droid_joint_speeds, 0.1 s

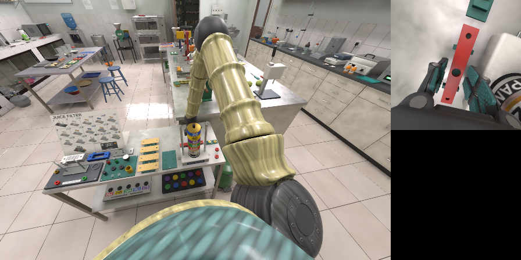R joints 123 25 -8 107 -25 -15 -61, 633 -463 34, -1 0 -100, -87 50 1, 45. Torso joints 711. Base. Head -41 44. Camera 112 -54 803, 55 -47 -69, -65 -76 0

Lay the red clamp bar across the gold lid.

[0.00, 0.01, 0.00, -0.01, 0.00, -0.01, 0.00, 0.94, 0.000, 0.000, 0.000, 0.00, 0.00, 0.00]
